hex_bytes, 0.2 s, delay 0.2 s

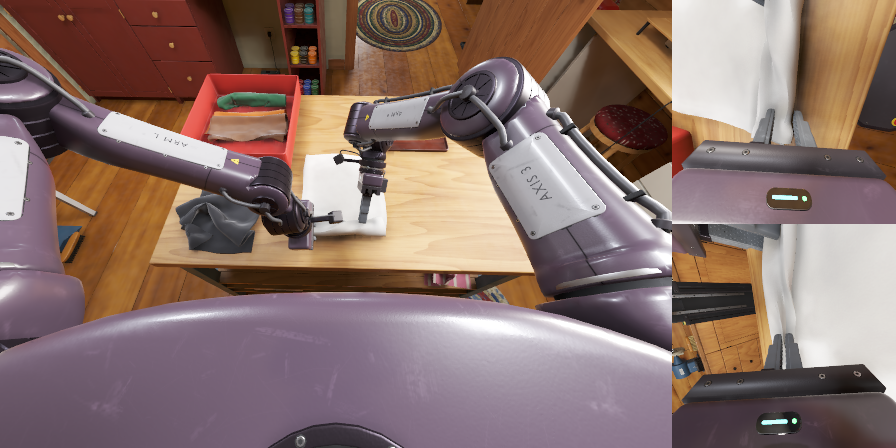R 73 570 316, -14 68 -72, 0 73 69, 4. L -65 583 283, 14 94 30, 0 31 -95, 26. Base. Head 0 63. Camera 603, 0 89 46, 100 0 0

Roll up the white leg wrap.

800800800800800800F257FF817809800800800D45800800800800800
